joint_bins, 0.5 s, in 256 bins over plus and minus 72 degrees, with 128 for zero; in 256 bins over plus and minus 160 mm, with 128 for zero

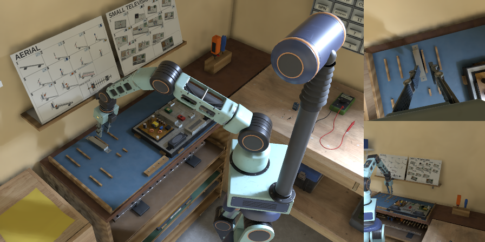R joints 10 60 -14 71 14 33 5, 689 -237 101, 26 -16 -95, -52 -85 0, 30. Torso joints 439. Base. Camera 173 936 1299, 9 -73 -68, -99 -14 1

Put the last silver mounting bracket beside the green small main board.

127 137 127 113 128 131 132 56 128 128 128 128
